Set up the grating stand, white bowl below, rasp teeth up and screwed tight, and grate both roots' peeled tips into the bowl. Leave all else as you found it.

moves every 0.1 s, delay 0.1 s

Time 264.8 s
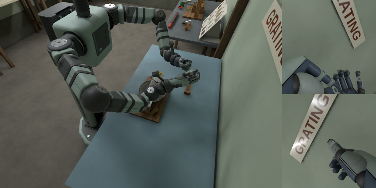C548 R555603388547463580584492447000t554580567i519568588m504571594r489566589e462596334 L554613400469469410405502532000t512467605i515459605m505463557r491465551e527599504

Lm500500502
Li500500499r500501502
Lt500494498i500502499
Lm500500499r500499500
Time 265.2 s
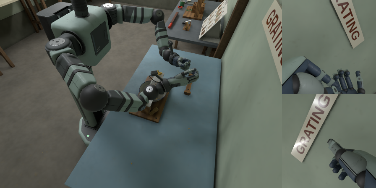C548 R554602389547463580584492447000t554580567i519568588m504571594r489566589e462596335 L553613400469468410405502532000t512467605i515458605m505463559r491466552e527599504

Lt500497499i500500499m500500499
Li500499500m500500501r501500500
Lt501497499r500501501
Lm500500502r500501502
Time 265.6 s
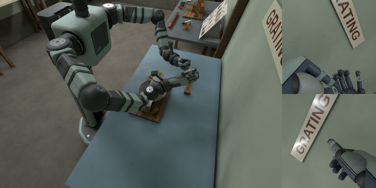C548 R554602389547463580584492447000t554580567i519568588m504571594r489566589e462596335 L553613400469468410405502532000t511467605i515459605m505464559r492466552e527599504

hold
hold
hold
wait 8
R494510496491493499500 L504499519509499493500
